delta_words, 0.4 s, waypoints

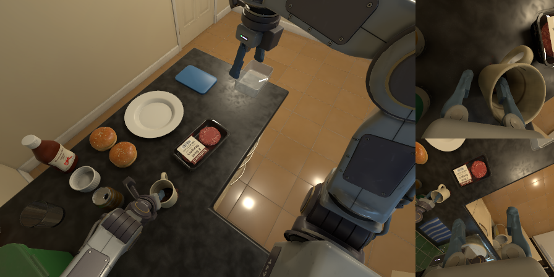R 91 282 357, -5 100 0, 73 3 68, 72. L -184 644 136, -3 88 47, 95 -12 29, 40. Base. Camera 1613, 0 87 49, 100 0 0

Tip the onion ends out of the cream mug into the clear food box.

R right 0 L down 1 close 40
